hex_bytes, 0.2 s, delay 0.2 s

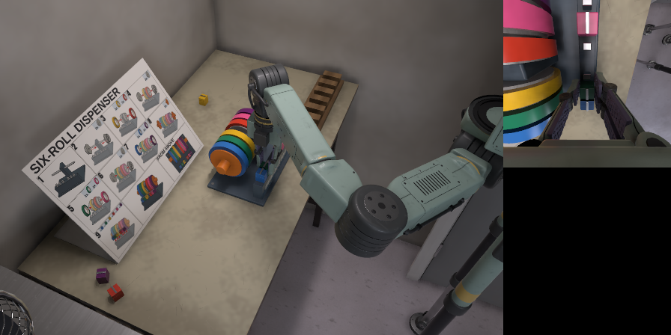R 31 773 711, 0 100 -1, 91 0 -41, 23. Base. Camera 864, -1 74 67, 100 1 0

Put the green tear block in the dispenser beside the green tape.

8017F98017F3804800ADF800800800
